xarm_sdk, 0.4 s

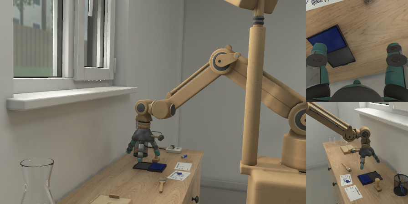R 211 654 89, 1 3 -100, -64 77 2, 133, tips 0 -80 120, 70 40 120, -70 40 120. Camera -1168 256 463, 96 25 -9, 25 -97 4
arm.set_servo_cartesian([210.7, 653.7, 89.4, 179.0, 1.3, -140.6])
arm.set_gripper_position(850)
arm.move_thumb(0.0, -80.3, 119.6)
arm.move_index(69.5, 40.1, 119.6)
arm.move_middle(-69.5, 40.1, 119.6)

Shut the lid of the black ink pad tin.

arm.set_servo_cartesian([275.7, 683.6, 91.4, 178.4, 2.2, -124.0])
